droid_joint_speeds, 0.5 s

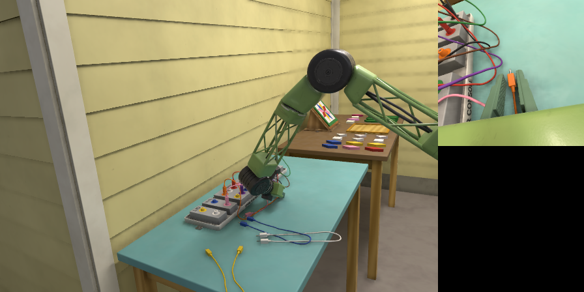R joints -6 50 100 -63 65 -33, 869 -117 828, -6 -82 -57, -100 8 0, 22. Torso joints 554. Base. Camera 357 1053 1400, 55 -80 -26, -83 -55 -8

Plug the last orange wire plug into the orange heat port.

[0.00, 0.00, 0.01, 0.00, 0.00, 0.01, 1.00, 0.000, 0.000, 0.000, 0.000]
